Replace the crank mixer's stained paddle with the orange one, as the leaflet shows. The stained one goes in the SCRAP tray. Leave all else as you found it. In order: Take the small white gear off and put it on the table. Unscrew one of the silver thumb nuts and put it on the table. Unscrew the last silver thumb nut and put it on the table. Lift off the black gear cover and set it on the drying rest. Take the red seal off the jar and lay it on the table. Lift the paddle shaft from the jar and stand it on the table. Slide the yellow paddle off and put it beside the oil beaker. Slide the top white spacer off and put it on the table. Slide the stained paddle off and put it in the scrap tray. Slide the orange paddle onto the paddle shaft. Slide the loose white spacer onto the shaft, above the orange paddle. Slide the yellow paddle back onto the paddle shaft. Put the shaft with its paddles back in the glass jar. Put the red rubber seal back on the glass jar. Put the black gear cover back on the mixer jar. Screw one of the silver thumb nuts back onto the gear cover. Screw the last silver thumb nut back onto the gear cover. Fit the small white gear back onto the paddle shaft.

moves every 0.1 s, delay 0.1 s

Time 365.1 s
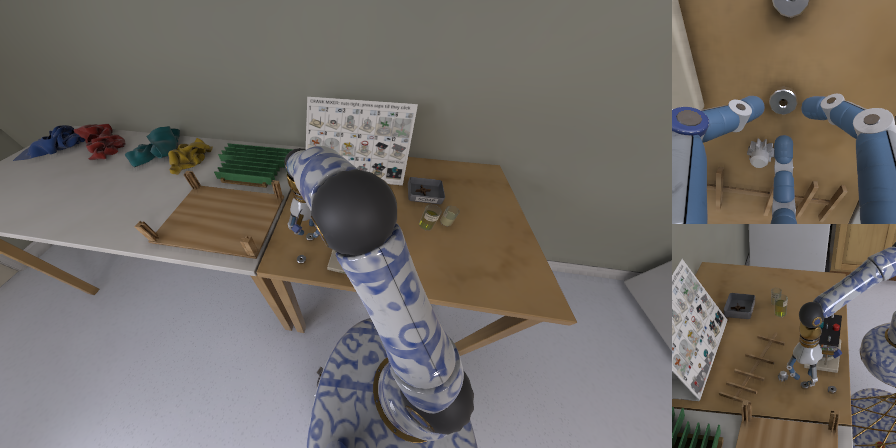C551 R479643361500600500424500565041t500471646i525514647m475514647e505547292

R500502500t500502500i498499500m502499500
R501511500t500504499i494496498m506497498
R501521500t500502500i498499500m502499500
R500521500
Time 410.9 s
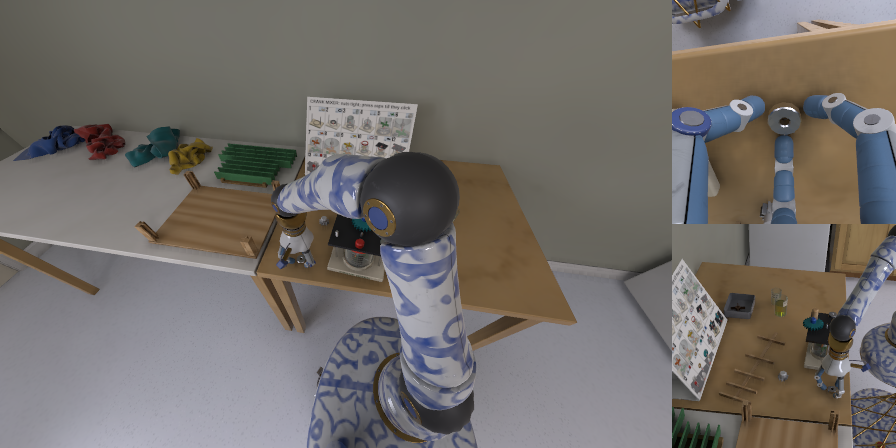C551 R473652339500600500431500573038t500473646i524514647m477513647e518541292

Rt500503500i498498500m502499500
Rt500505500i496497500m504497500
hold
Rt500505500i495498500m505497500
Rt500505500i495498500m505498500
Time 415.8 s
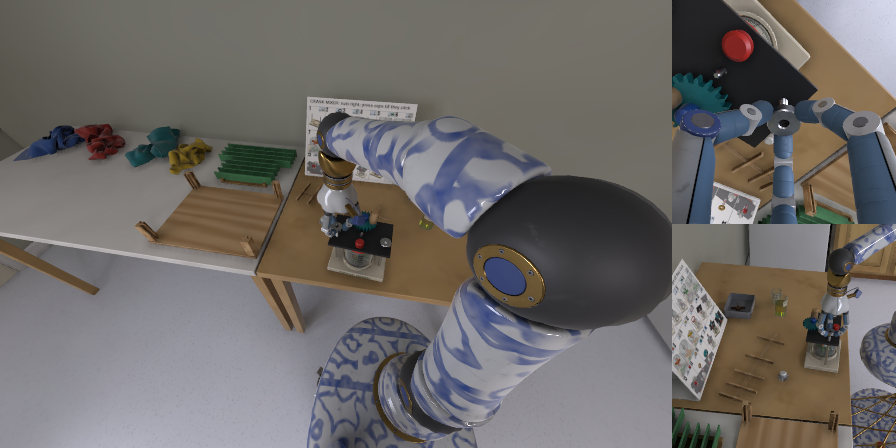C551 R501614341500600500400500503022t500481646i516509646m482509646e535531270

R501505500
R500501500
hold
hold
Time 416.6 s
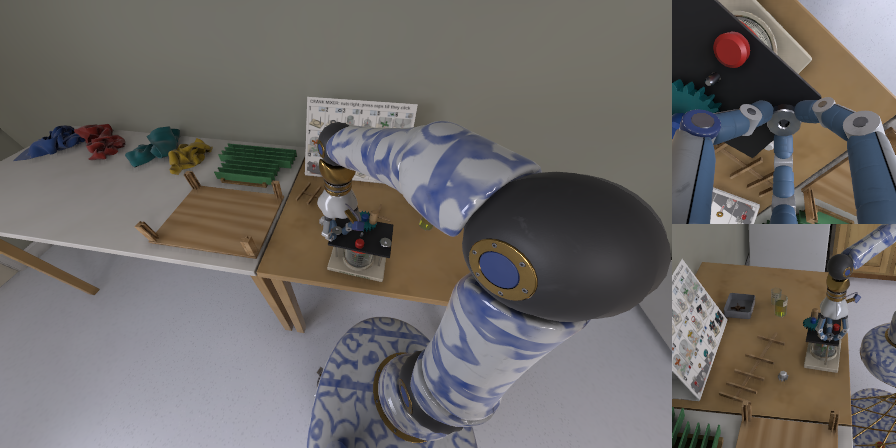C551 R501619341500600500400500503022t500481646i516509646m482509646e535531271

hold
R500500500500522500500
R500500500499545500500
R500500500499554500500
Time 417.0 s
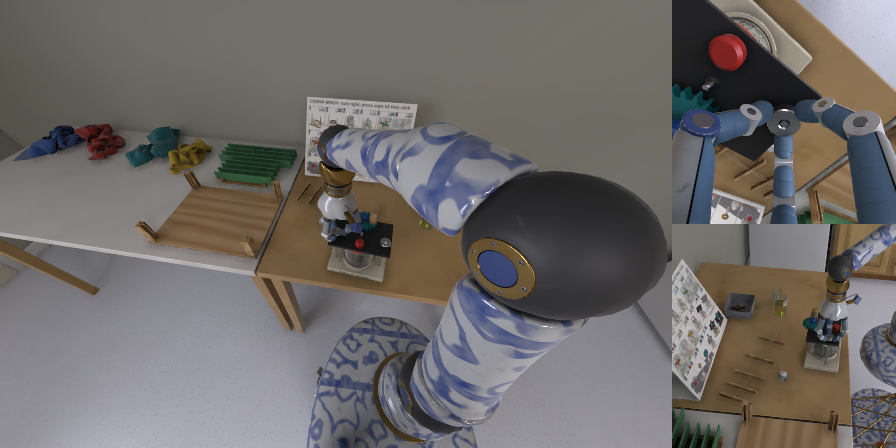C551 R501619341500600500403500525022t500481646i517509646m483510646e535531271

R501500500500554500500
R501500500500554500500
R501500500500554500500t499514494i480492490m520487487
R500500500500554500500
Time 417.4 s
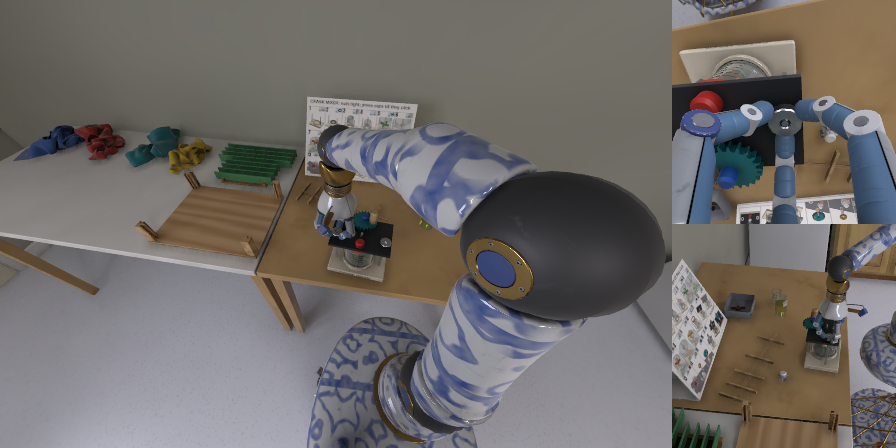C551 R501619341500600500451500587022t500482645i518509646m484511646e535531271

R500500500500554500500
R501500500499554501500
R501500500500554501500
R501500500500554500500i479493490m519486488
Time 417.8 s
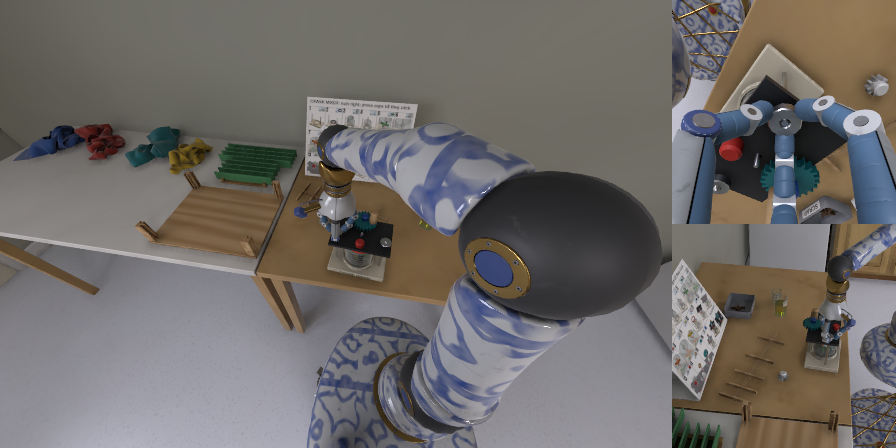C551 R501619341500600500529500596022t500481646i518509646m484510646e535531271

R501500500500554500500
R501500500499554500500
R501500499499555500500
R501500499500555500500
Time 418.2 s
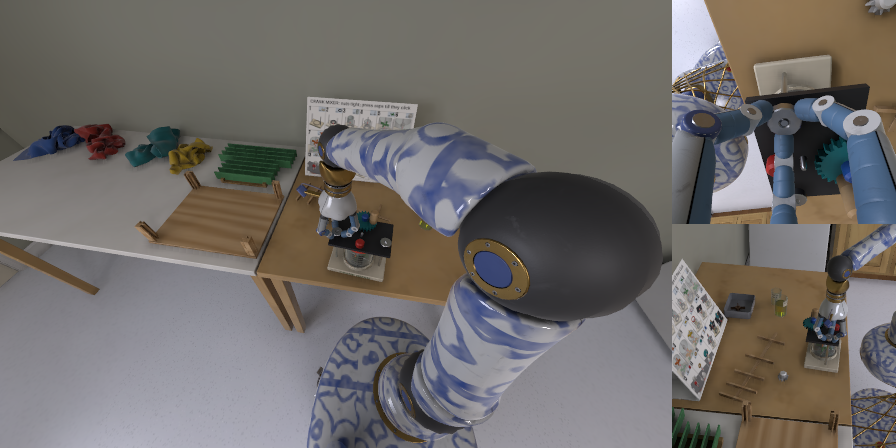C551 R501619341500600500589500546022t500481646i517509646m483509646e534531271

R501500499500554500500
R501500499500554500500t499515493i479495490
R501500499499554500500
R501500499499554500500
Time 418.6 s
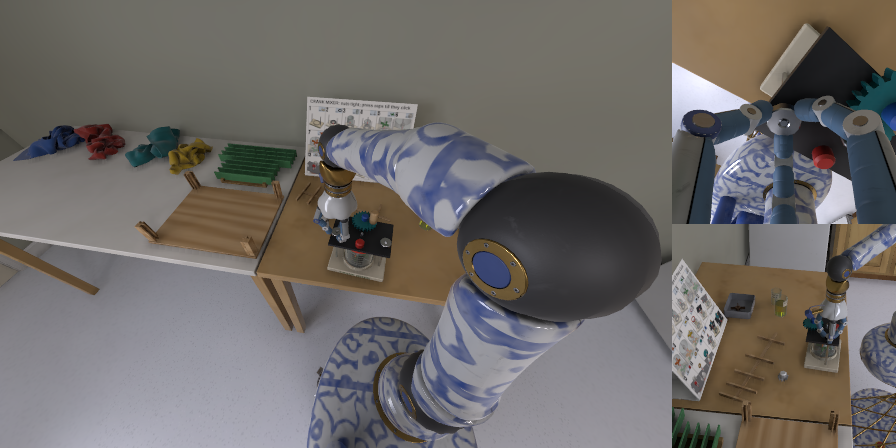C551 R501619341500600500595500468022t500481646i517509646m483509646e534531271

R501500499499550500500t500511495i485495493m515490491
R501500498500532500500t500504498i495498498m506497497
Rt500499500i501500500m500501500
R500500499t500499500i501501500m499501500
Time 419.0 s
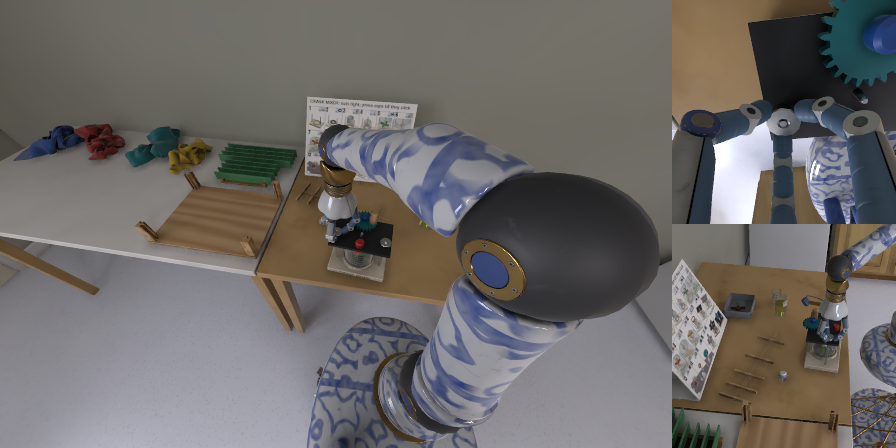C551 R501619341500600500561501421024t500479646i517508646m482509646e534531270

R500500499499495499500t500499500i501502500m499501500
R500500499500476499500t500499500i502502500m498501500
R500500500500457500500t500496500i504503500m496503500
R500500500500449500500t500496499i504503500
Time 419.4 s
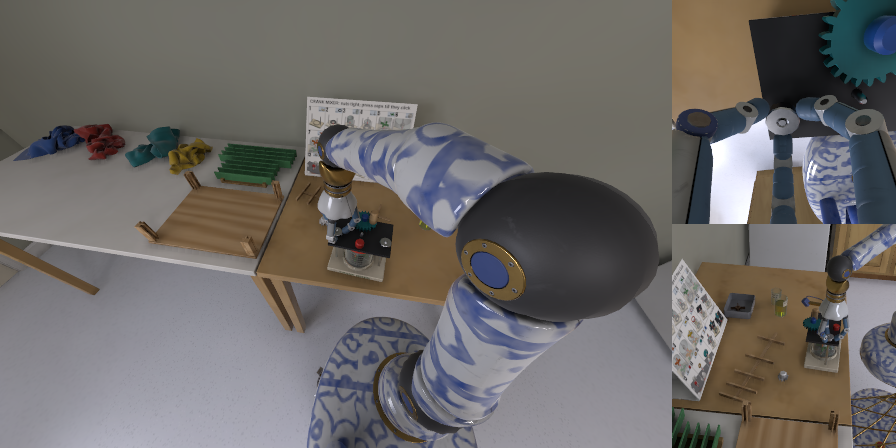C551 R501619341500600500578500437029t500477647i520510646m481510646e534531271

R500500500500448500500
R500500500500447500500t500499500
R500499500500447501500m499501500
R500500500500447501500
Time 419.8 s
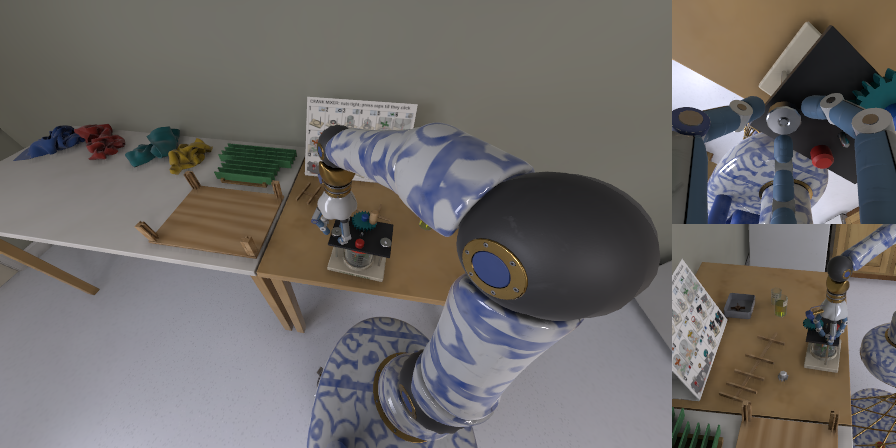C551 R501619341500600500599500510036t500473646i523513646m477513646e534531271

R501500500500448500500i500501500
R500500500501448500500
R500499500501447500500
R500499500500447500500
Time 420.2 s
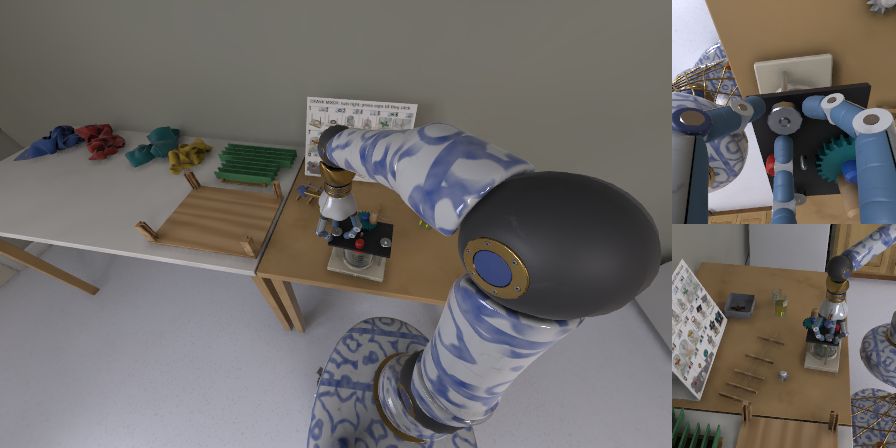C551 R501619341500600500564500577037t500473646i523513646m477513646e535531271

R500500500500447500500
R500500500500448500500
R500500500500448500500
R500500501500447500500
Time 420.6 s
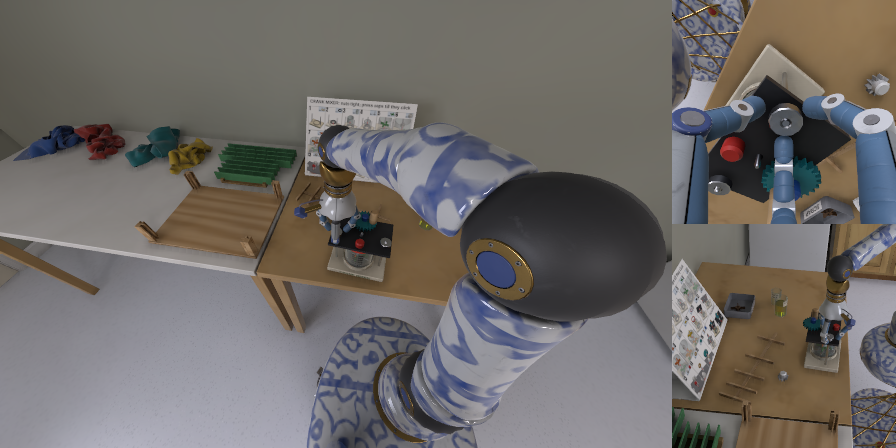C551 R501619341500600500491500600037t500473646i523514646m477513646e535531271

R500500500500447500500
R501500500500447500500
R500500500501447500500
R500499500501448500500
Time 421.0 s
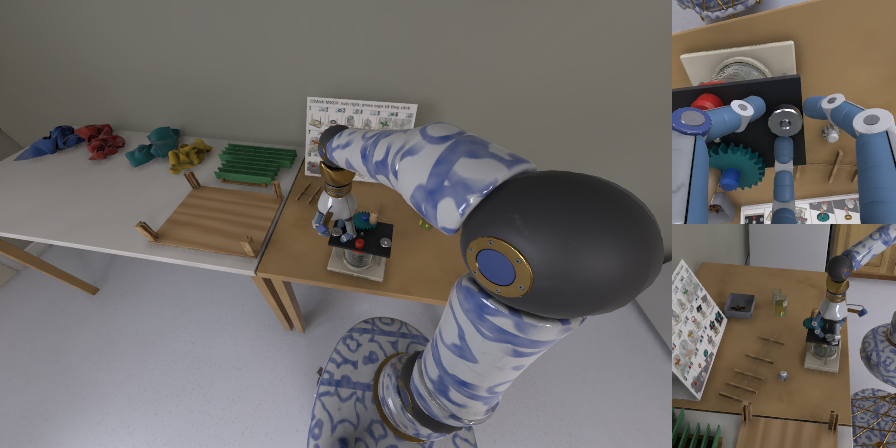C551 R501619341500600500423500563037t500473646i523514646m477513646e535531271

R500499500500448500500
R500500500500447500500
R500500500500447500500
R500500499501448500500
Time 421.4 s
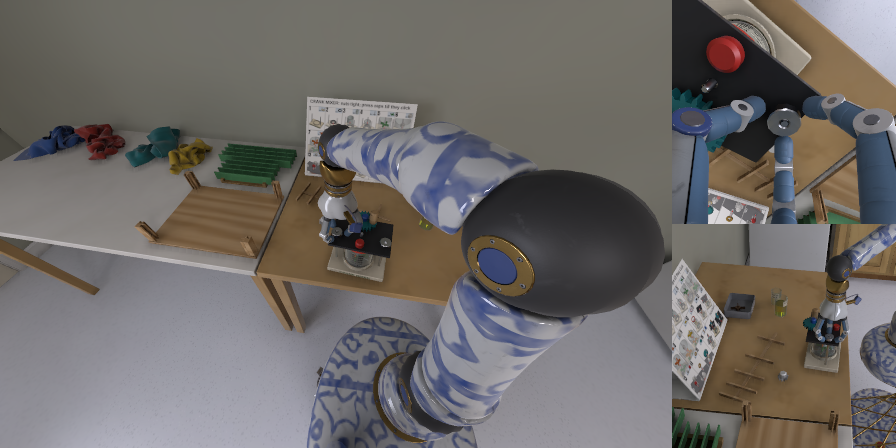C551 R501619341500600500400500490037t500473646i523514646m477513646e536531271

R500500500501448500500
R500500500500447500500
R501500500500447500500
R500500500501447500500
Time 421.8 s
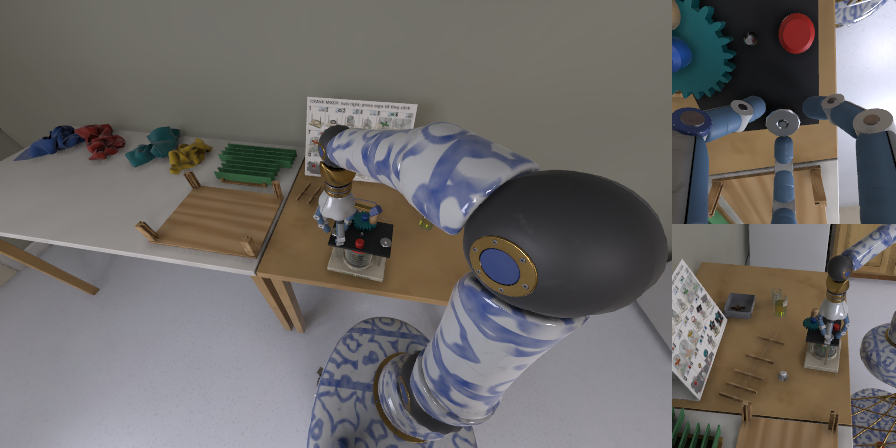C551 R501619341500600499436499423037t500473646i523514646m477513646e536531272

R500499500501447500500
R500499500500448500500
R500500500500451500500
R500500500500469500500
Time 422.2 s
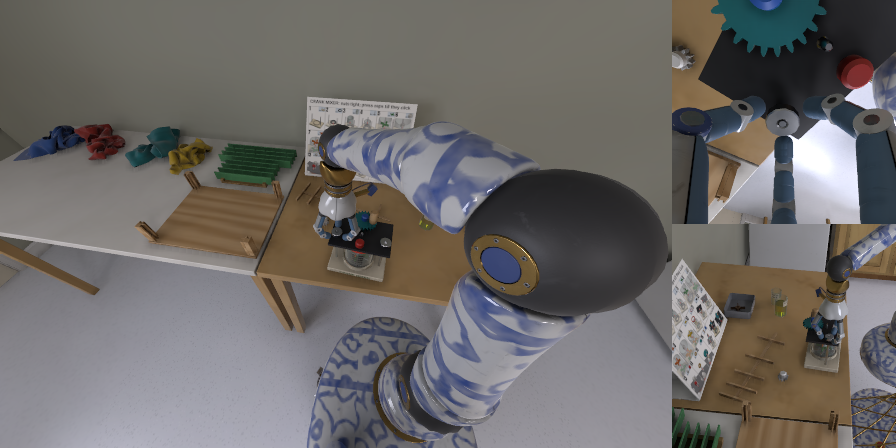C551 R501619341500600499509499400037t500473646i523514646m477513646e536531272

R500500500500489500500
hold
Rt500502500i498499500m502499500
Rt500505500i497498500m504498500
Ri497498500
